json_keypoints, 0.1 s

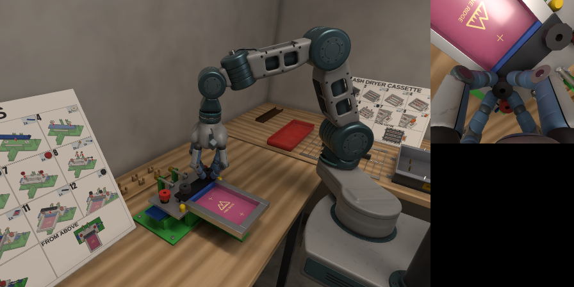R 472 125 124, 0 0 -100, 100 -7 0, 26, tips 0 -22 157, 23 0 157, 0 23 157, -22 0 158. Base. Camera 78 683 551, 50 -75 -44, -82 -57 5
{"arm": {"points": [472.0, 125.4, 243.8, 448.9, 126.6, 123.8, 495.0, 123.6, 123.8], "thumb": [0.0, -22.0, 157.1], "index": [22.7, 0.0, 157.2], "middle": [0.0, 23.1, 157.3], "ring": [-22.4, 0.0, 157.5]}, "base": [0.0, 0.0, 0.000]}

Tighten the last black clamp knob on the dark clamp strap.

{"arm": {"points": [472.3, 125.3, 244.7, 458.7, 133.4, 124.7, 485.5, 116.8, 124.7], "thumb": [0.0, -8.3, 150.5], "index": [2.9, 0.0, 147.3], "middle": [0.0, 2.2, 146.5], "ring": [-0.5, 0.0, 145.7]}}
